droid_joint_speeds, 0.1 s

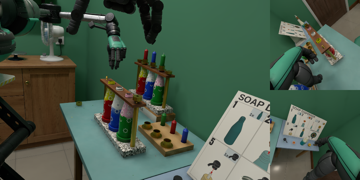R joints -2 120 24 113 103 -61 37, 472 -301 419, 0 1 -100, 100 0 0, 96, tips 15 -12 123, 24 105 124, 6 106 125, -10 40 66, -21 39 59. L joints 111 88 -108 107 120 -66 -55, 415 333 235, 0 0 -100, -38 92 0, 40, tips 15 -19 124, 24 -74 125, 6 -75 125, -10 -40 66, -21 -39 59. Torso joints 294. Base. Camera 508 -628 435, 2 95 -31, 100 1 9

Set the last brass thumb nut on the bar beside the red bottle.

[-0.02, 0.00, 0.00, -0.02, 0.00, 0.01, -0.02, 0.00, 0.000, 0.000, 0.000, 0.000, 0.000, 0.000, 0.000, 0.000, 0.000, 0.000, 0.000, 0.000, 0.000, 0.000, 0.000, 0.00, -0.03, 0.00, -0.01, 0.00, 0.01, 0.02, 0.58, 0.000, 0.000, 0.000, 0.000, 0.000, 0.000, 0.000, 0.000, 0.000, 0.000, 0.000, 0.000, 0.000, 0.000, 0.000, 0.000, 0.013, -0.135, 0.55]
